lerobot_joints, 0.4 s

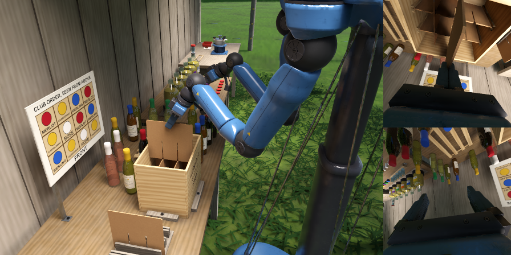R joints 26 -11 142 0 -80 0, 443 -392 453, 70 -34 -63, 44 90 0, 94. L joints -42 18 101 -20 -94 36, 526 -85 375, 52 -1 -86, 0 100 -2, 6. Torso joints 831. Base. Camera 200 920 922, 20 -86 -47, -98 -22 -2
{"right_j1.pos": 25.9, "right_j2.pos": -11.1, "right_j3.pos": 142.3, "right_j4.pos": -0.2, "right_j5.pos": -80.0, "right_j6.pos": 0.0, "right_grip.pos": 100, "left_j1.pos": -41.9, "left_j2.pos": 18.4, "left_j3.pos": 101.0, "left_j4.pos": -19.7, "left_j5.pos": -94.3, "left_j6.pos": 36.4, "left_grip.pos": 6, "t1.pos": 831.4, "forward.pos": 0.0, "left.pos": 0.0, "turn_left.pos": 0.0}

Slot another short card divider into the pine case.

{"right_j1.pos": 25.9, "right_j2.pos": -11.1, "right_j3.pos": 142.3, "right_j4.pos": -0.2, "right_j5.pos": -80.0, "right_j6.pos": 0.0, "right_grip.pos": 100, "left_j1.pos": -41.8, "left_j2.pos": 15.2, "left_j3.pos": 92.3, "left_j4.pos": -19.7, "left_j5.pos": -83.0, "left_j6.pos": 40.2, "left_grip.pos": 0, "t1.pos": 831.4, "forward.pos": 0.0, "left.pos": 0.1, "turn_left.pos": 0.0}
